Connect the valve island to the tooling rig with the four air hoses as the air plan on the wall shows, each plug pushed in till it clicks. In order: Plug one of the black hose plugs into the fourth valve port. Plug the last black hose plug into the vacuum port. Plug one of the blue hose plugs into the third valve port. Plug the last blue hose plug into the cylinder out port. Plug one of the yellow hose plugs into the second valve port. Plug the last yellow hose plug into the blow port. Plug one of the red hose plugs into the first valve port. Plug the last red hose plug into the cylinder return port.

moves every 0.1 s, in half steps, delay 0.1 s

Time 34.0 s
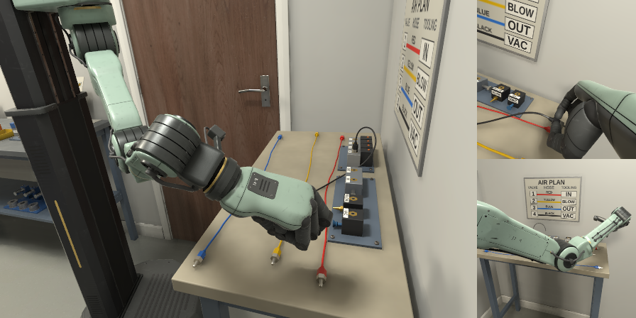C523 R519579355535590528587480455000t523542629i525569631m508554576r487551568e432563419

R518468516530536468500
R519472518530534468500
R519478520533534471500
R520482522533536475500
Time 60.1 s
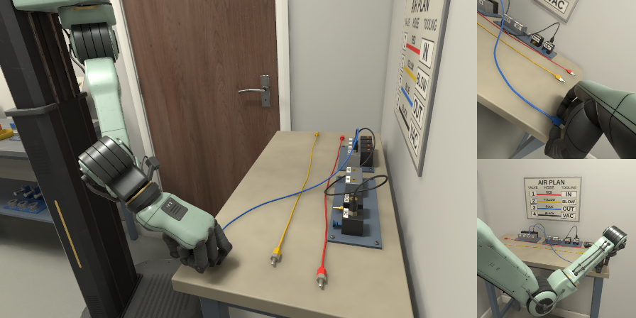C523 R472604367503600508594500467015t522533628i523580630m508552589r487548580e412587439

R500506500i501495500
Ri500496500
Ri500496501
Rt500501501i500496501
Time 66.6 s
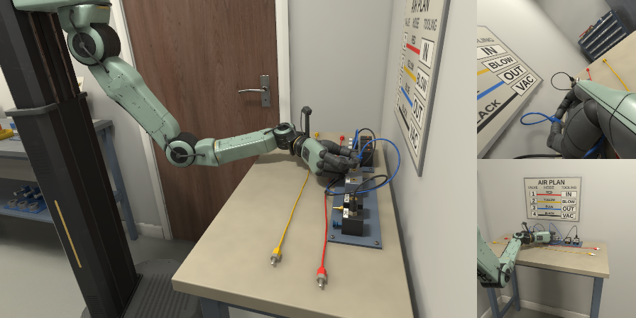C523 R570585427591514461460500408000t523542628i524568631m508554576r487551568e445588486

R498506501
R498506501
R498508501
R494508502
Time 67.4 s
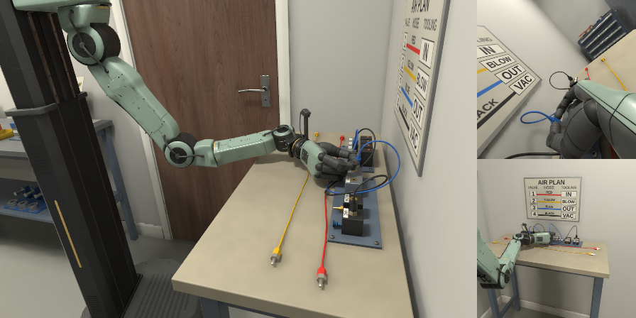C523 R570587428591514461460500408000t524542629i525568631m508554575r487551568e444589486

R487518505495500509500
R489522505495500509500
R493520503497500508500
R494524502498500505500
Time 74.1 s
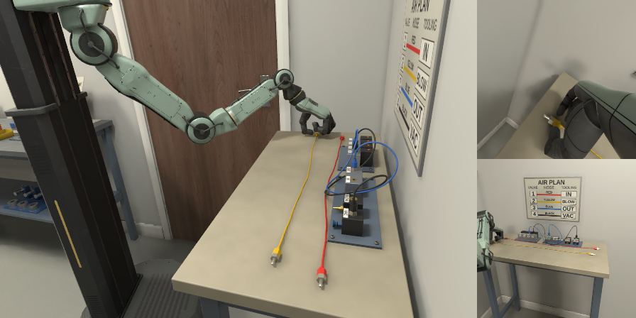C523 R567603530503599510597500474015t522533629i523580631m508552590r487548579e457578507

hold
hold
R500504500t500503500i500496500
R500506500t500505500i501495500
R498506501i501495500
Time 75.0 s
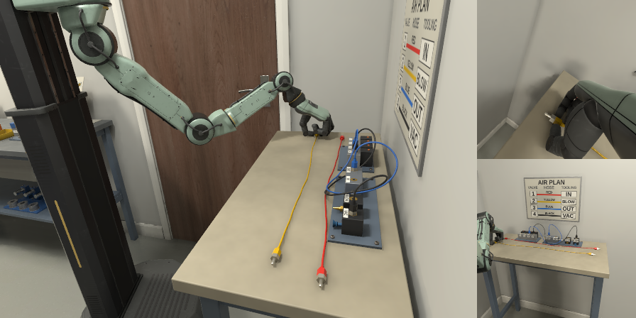C523 R567604530503599510597499474005t522538628i524571630m508552590r487548579e457578507

Rt500498500i500501500
Rt500500499i500499499m500500499r500500499
Rt501503498i501497498m500500496r500500497
Rt501505499i501496499r500500496
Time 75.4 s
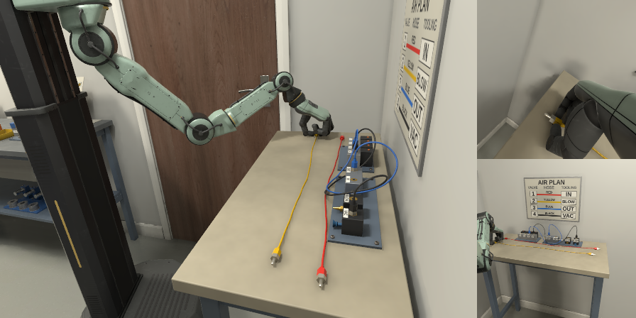C523 R567604530503599510597499474004t522538627i524570629m508553588r487548578e457578507

Rm500500496r500500496
R500502500t500505499i500495499m500500496r500500497
R500498500m500500496r500500497
R500494500m500500496r500501497
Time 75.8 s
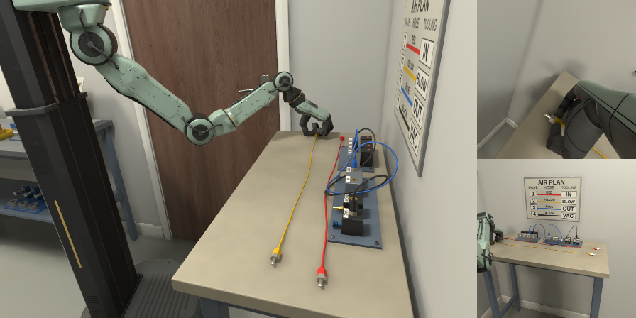C523 R567604530503599510597500474003t522539628i524569630m508553583r487548573e457578507

R500488500t501506498i501494498m500500496r500501497
R500482500m500500496r500501497
R500478500t501506498m500500497r500501497
R500478500i501495497m500501497
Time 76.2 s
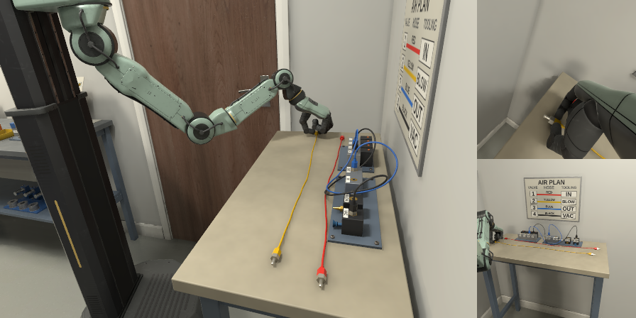C523 R567601530503599510597500474001t522540628i525568630m508553578r487550569e458577508

R500480500r500501498
R500486500m500501499r500502499
hold
hold
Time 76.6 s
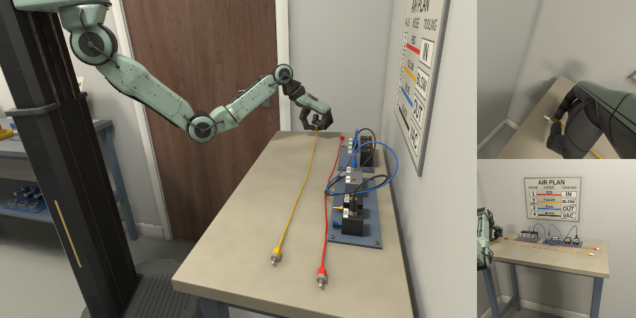C523 R567598530503599510597500474002t522541628i525568630m508554576r487552568e459576508

hold
R503484492490496498500t501511496i502490495m500500501r500499501
R504466483481490495500t502517492i503484491m500500502
R505454476474486494500t503520490i504482489m500500501
R506450469464482491500t502521489i503480488
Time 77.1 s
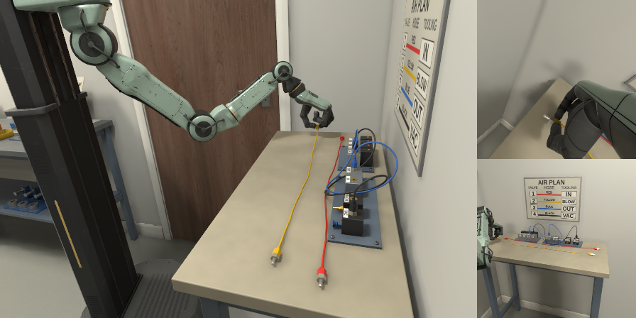C523 R567593527505600500598495479000t523541629i526568631m508554577r487551568e460575509

R510450461457480490500m500500499r500501499
R510452457453478492500i504480487
R509460450451478492500m500500499
R508468447450478491500
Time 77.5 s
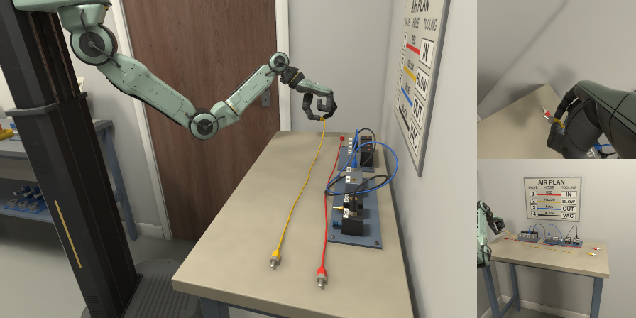C523 R570582517514594469599484499000t522542629i525568631m508554576r487552568e460575510

R506478443450480491500
R507486439450480491500
R509490433452476494500
R509496429452474499500
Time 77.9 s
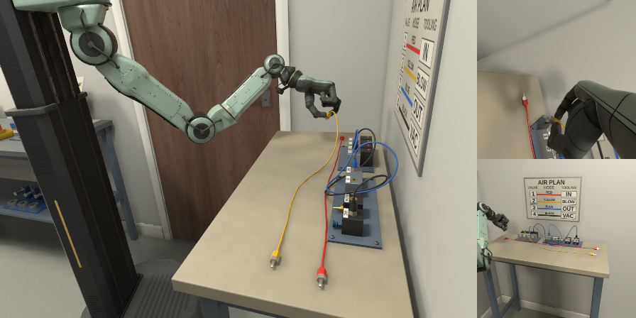C523 R572576503528575440596482522000t522542629i525568632m508554576r487552568e455580506

R514500427452472499500
R520506429454470498500
R524510433457470496500
R528514438463468494500
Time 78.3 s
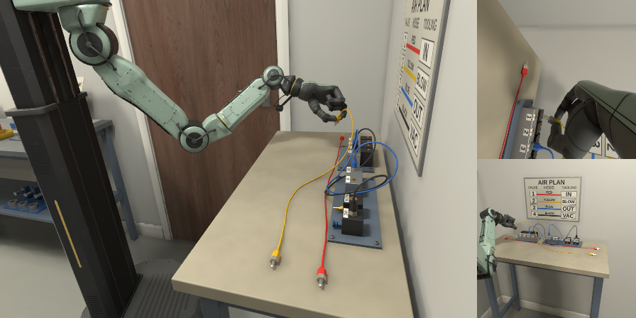C523 R577575486544550425588494547000t522542629i524568632m508554576r487552568e450585499

R530518448469470489500
R529518462475476487500
R522514475482482488500
R515510485489488489500
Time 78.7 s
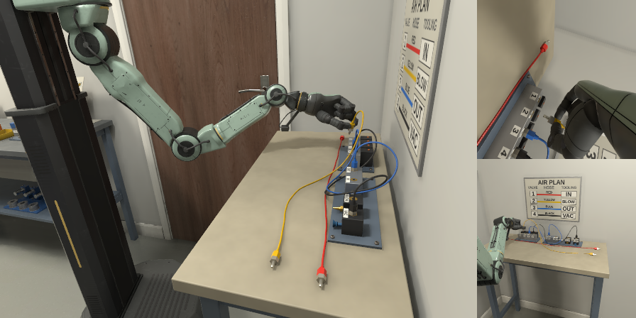C523 R584578476561529427577500564000t522542629i524568632m508554576r487552568e446588493

R508506492495494493500
hold
R500500500500498500500
hold
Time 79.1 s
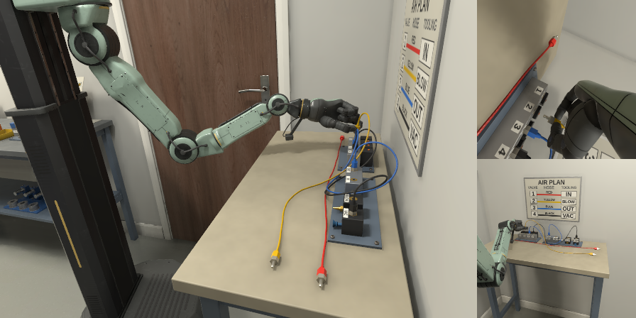C523 R586579474565524428574500567000t522542629i524568632m508554576r487552568e445588492

hold
R501510502
R503520503
R503520503
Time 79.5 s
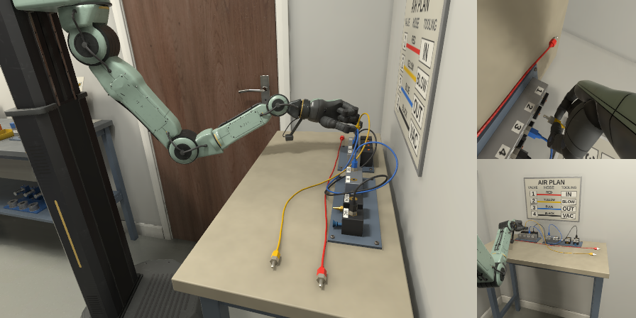C523 R586580474566524429574500568000t522542629i524568632m508554576r487552568e445588492

R501514502
R498510501
R499508498
R500508500
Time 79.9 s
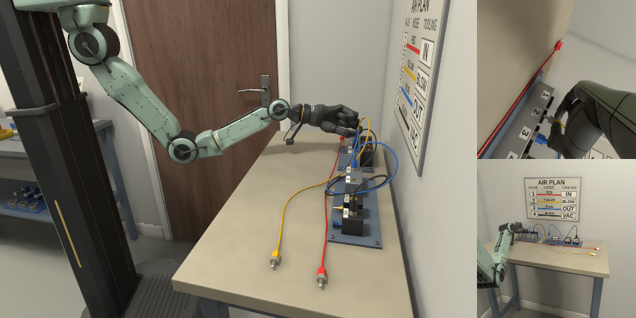C523 R586583475566524429574500568000t522542629i524568632m508554576r487552568e445589492

R500508500
R498506501
R498508501
R499508503
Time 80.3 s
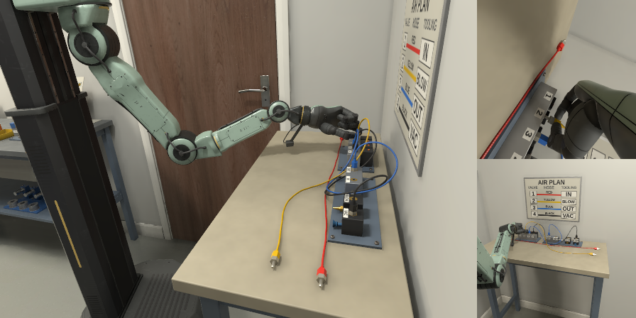C523 R586584475566524429574500568000t522542629i524568632m508554576r487552568e444589492

R499508503
R499508503
hold
hold
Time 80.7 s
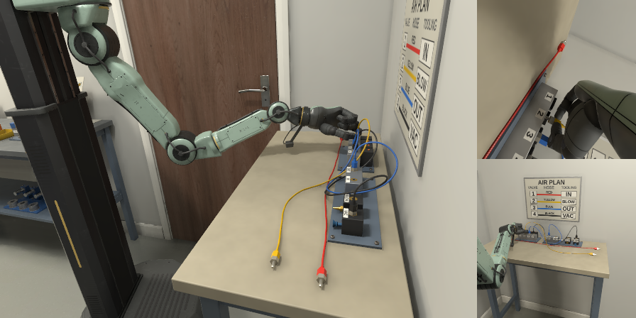C523 R586585475566524429574500568000t522542629i524568632m508554576r487552568e444589492

R496512502
R495518504503500501500
R495520504504502500500t505520489i505480486
R497522503
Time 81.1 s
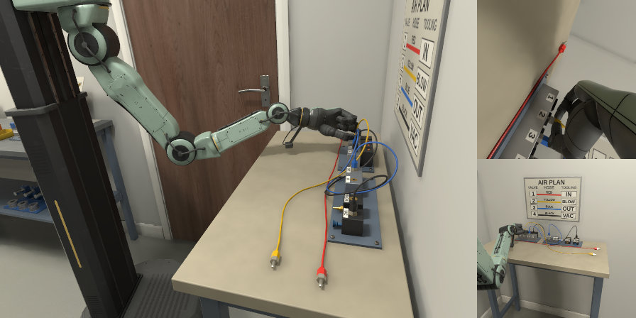C523 R585586475566524429574499567000t521542629i524568632m508554576r487552568e443589492

R499524503503500501500
R499528503
R501530502
R501528502
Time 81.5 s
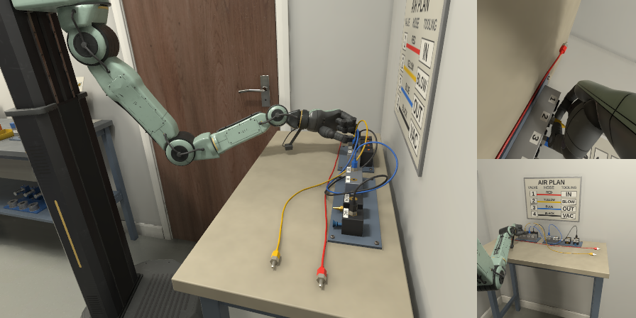C523 R585588475566525429574497567000t521542629i524568632m508554576r487552568e443590492

R501530502t504520489
hold
hold
R501524502
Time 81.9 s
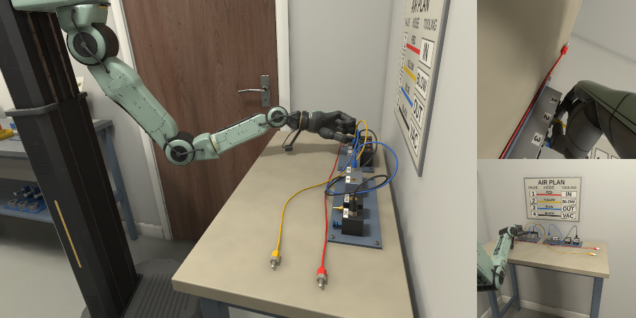C523 R585588475566525429574497567000t518542628i524568632m508554576r487552568e442590492

R501516502499500503500
R501508502497500503500
R501500502497500503500
R501492502497500503500
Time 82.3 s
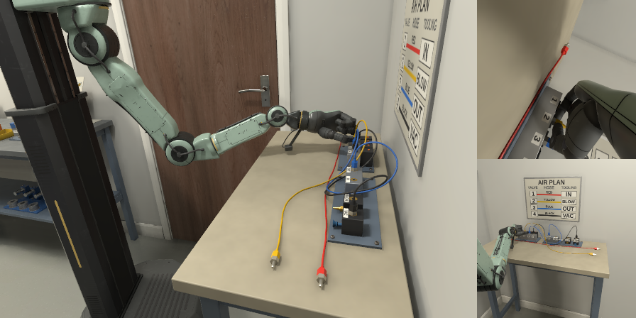C523 R585588475565525429574499567000t519542629i524568632m508554576r487552568e443590492

R501492502
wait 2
R501496502t502510495i502489494
R501500502t499500500i500499500
Rt500499500i500501500
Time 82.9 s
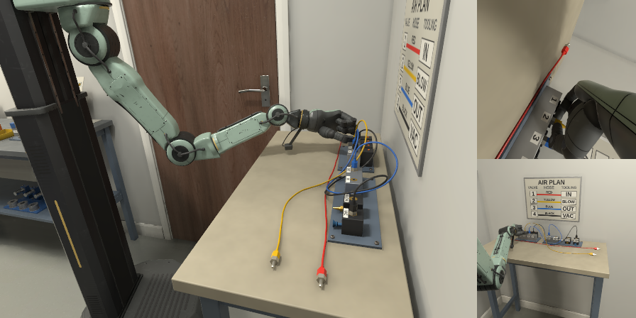C523 R585588475565525428574500567000t520541629i524568632m508554576r487552568e443590492

hold
Rt500499500i500502500
R498498501
R489494511t500495500i499505500m500500501r500500501
R477490523501500502500t501492499i499509499m500499506r500498505
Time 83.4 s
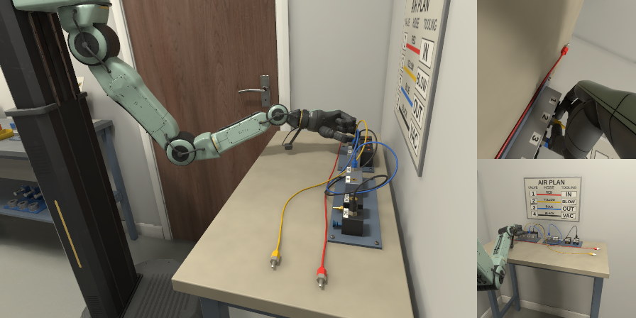C523 R585587476565525428574500567003t520540629i524570632m508554576r487552568e442590492

R463482535504502505500t502491501i499509499m500498509r500497508
R453474542510506509500t502496500m500499509r500497508
R439460530518514512500t501500500m499500507r500499506
R427450507523520514500r500500504
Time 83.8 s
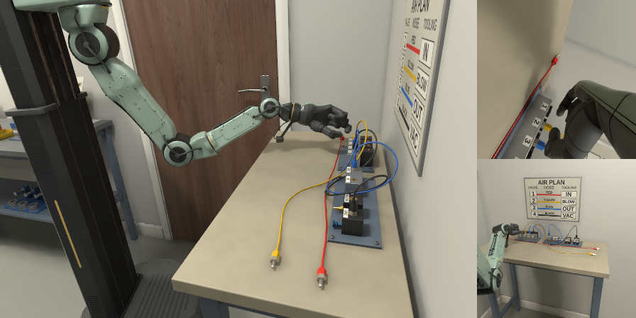C523 R576583483562532428576500565016t522531629i523580631m508552586r487548576e438592495

R424456465526524511500t500501500m500500502r500500502
R428468426526526506500m500500501
R433478404526526504500
R437484398527524502500
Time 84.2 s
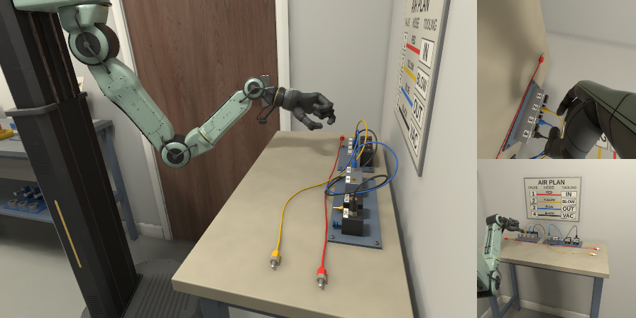C523 R559575473547549427586493551015t522533629i523580631m508552589r487548579e436593492

R438488396525524498500
R439488393525524498500
R441490392524522496500
R442494390526520495500
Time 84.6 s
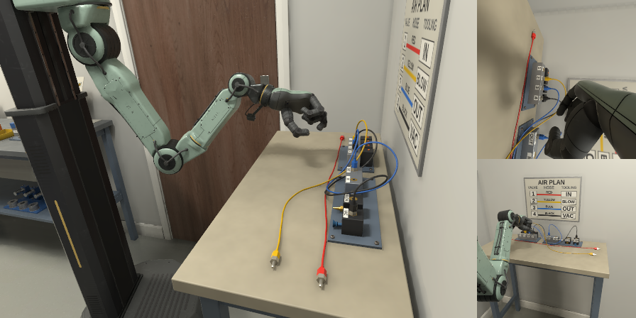C523 R545572451537563431593483534015t522533629i523580631m508552589r487548579e432595484

R444496389529520496500
R449498389530518500500
R451502388531518502500
R452506388534518503500
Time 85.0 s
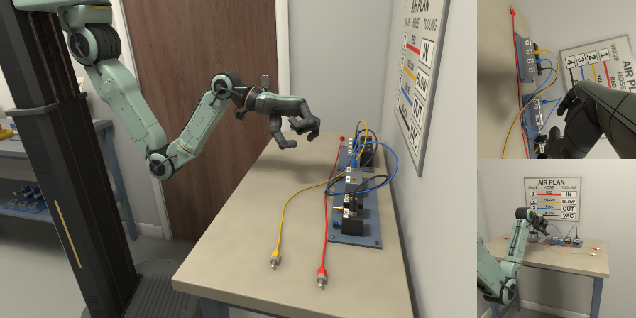C523 R532572427529577443596476516015t522533629i523580631m508552589r487548579e431594472

R454508387535518505500
R455512384535518505500
R458518385534518503500
R459522387534518503500
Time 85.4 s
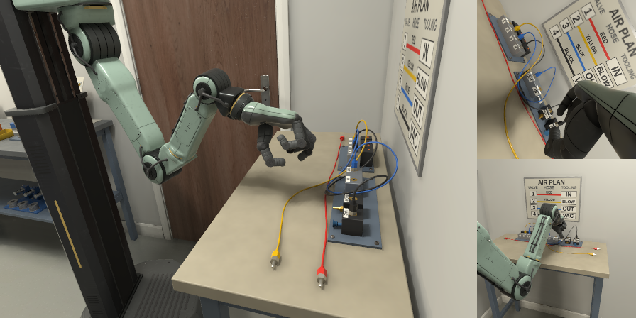C523 R522575402520590462597477496015t522533629i523580631m508552589r487548579e432589456

R459526387534518503500
R461530386534518503500
R461536393532518504500
R462540401529516503500
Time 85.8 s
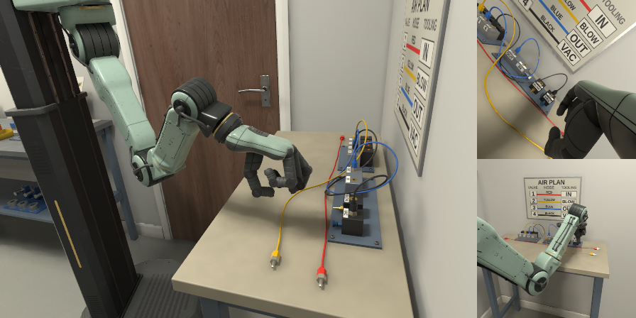C523 R513582378514598486596483478015t522533629i523580631m508552589r487548579e431581440

R467540416525514502500
R472536434519514505500
R480532452513510505500
R487524469508508503500
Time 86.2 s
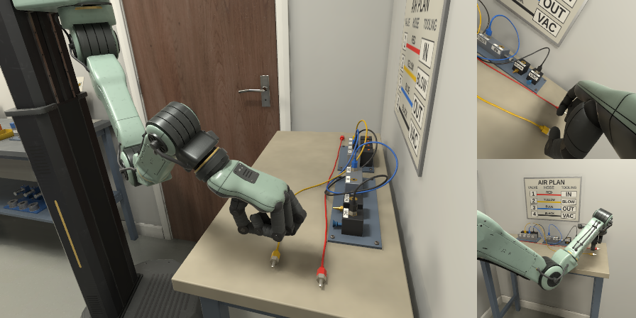C523 R505591361510599503593491465015t522533629i523580631m508552589r487548579e429575430

R494512485
R498502496500502500500
hold
hold
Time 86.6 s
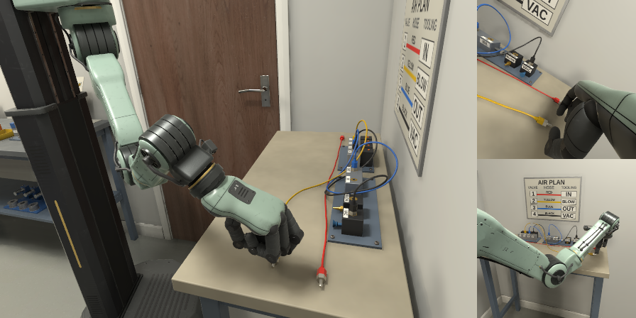C523 R504593358510599506592493462015t522533629i523580631m508552589r487548579e429574429

R508506508499496503500
R515512515500490504500
R520520522502488506500
R521526524502488506500
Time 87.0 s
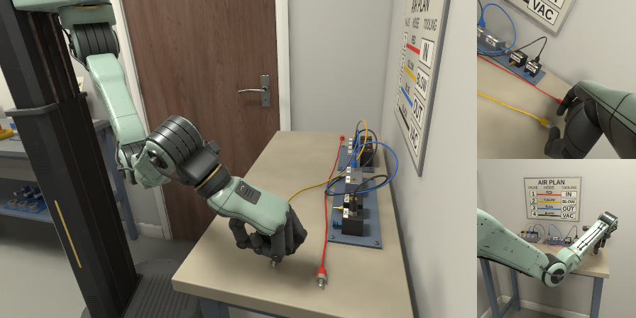C523 R507596361506600507595496468015t522533629i523580631m508552589r487548579e430573429

R514530518500492506500
R506532508502496506500
R501528502
R500518500
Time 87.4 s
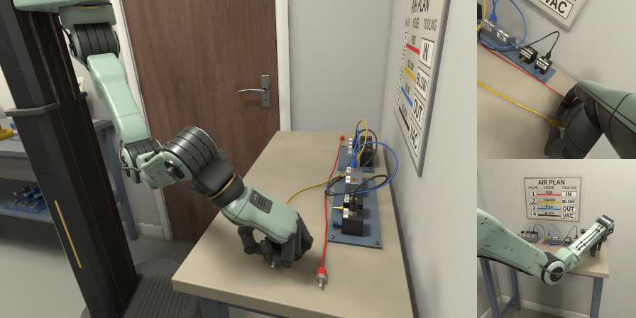C523 R509603364502600509596500472015t522533629i523580631m508552589r487548579e432574430

R500510500
hold
hold
R499504498t500503500i500496500
R499506498t500505500i500495500
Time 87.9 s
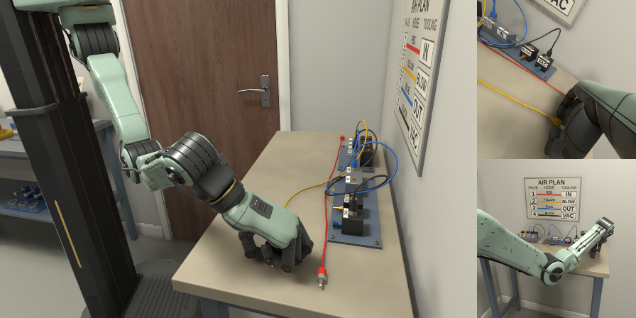C523 R509604364503600509596500472014t522533629i523580631m508552589r487548579e431574430

Ri500495500
R500506500i500495500
Ri500495500
Rt500501500i500496500
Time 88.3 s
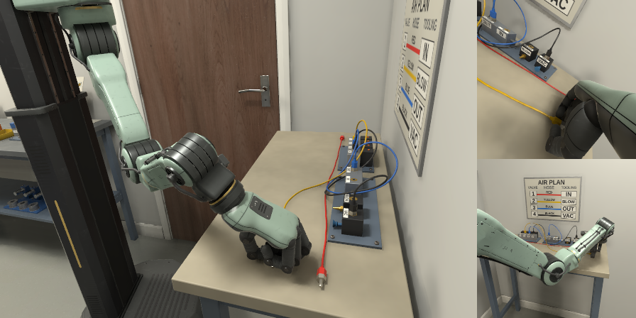C523 R509604363503600509596500472006t522538628i524573630m508552589r487548579e432574430

Rt500502500i500496500
Rt500503500i500496500
Rt500499500i500499500
Rt500501499i500498499m500500498r500500498
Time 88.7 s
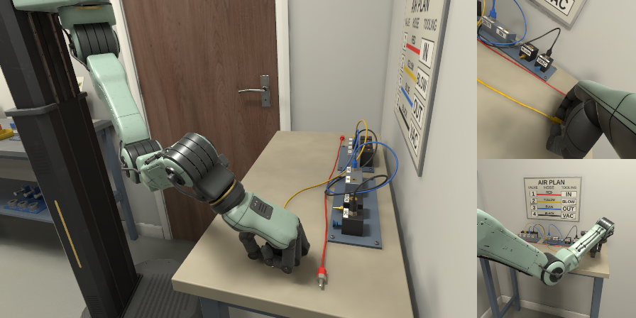C523 R509604363503600509596500472004t522539628i524570630m508552589r487548579e432574430

Rt501504498i501496498m500500496r500500496
hold
R498502501t501506499i501495499m500500496r500500497
R498500501m500500496r500500497
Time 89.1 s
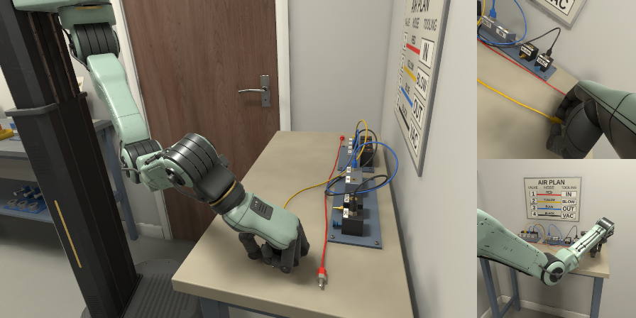C523 R509604363503600509596500472003t522539628i525569630m508552585r487549575e431574430

R500494500m500500496r500500497
R500488500i501494498m500500496r500501497
R500482500t501506498m500500496r500501497
R500480500
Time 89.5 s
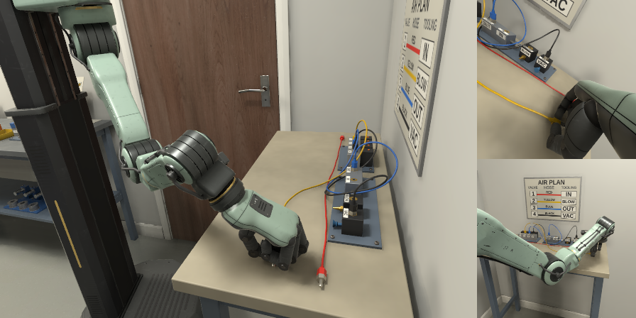C523 R509602363503600509596500472001t522540628i525568631m508552579r487549571e432573430

R500478500t501506498i501494497m500501497r500501497
R500478500
R500486500
Rm500501499r500502499
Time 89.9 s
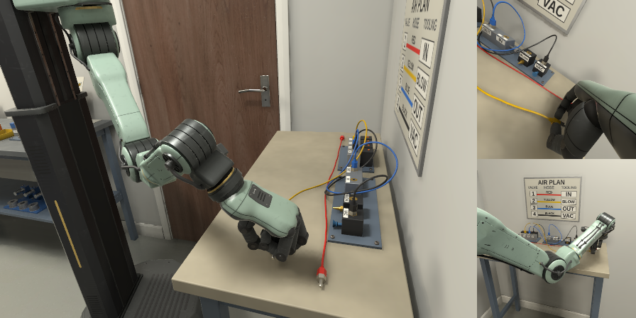C523 R509598363503600509596500472002t522540629i525568631m508553576r487550568e432572429

hold
hold
R503476503501506493500t501507497i501493497m500499502r500499502
R504450505504510483500m500499504r500498503
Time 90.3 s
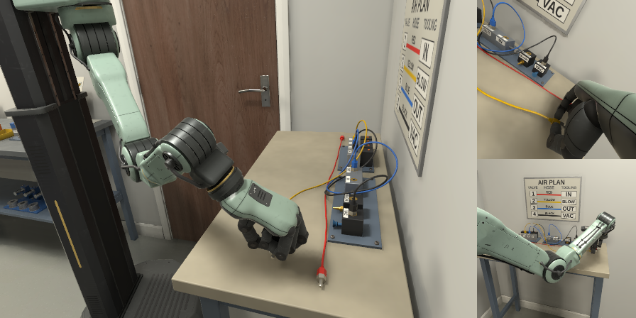C523 R509596364505599509595498470001t523541629i525568631m508554576r487552568e432572429

R508430508504514474500t500508496i501492496m500499505r500498504
R510418509508518468500t500509496i501491495
R514406512513520464500t501510496
R519400514518522460500
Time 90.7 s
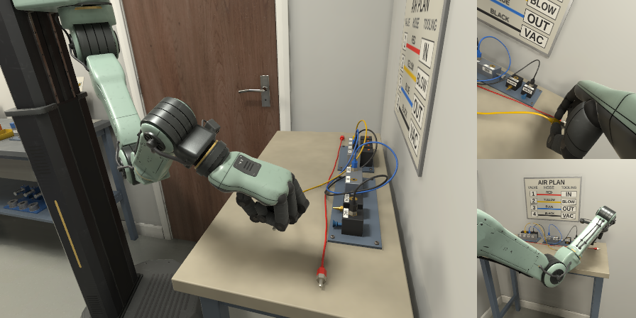C523 R512577366529595513588479457000t523541629i524568631m508553581r487550572e429575430

R524398516525526466500t501511495i502490494
R529402518534528473500
R533414521537528474500t501512494i502488493
R533432521535530474500
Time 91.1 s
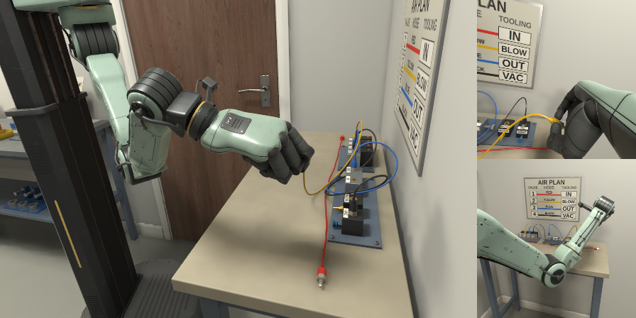C523 R519556370553581524570473434000t523541629i524568631m508553581r487550572e430574429

R534452523532532473500
R534466525532532473500t501514493i503487492m500500499r500500499
R537480526534534477500
R542492528533536480500t501515493i503486491
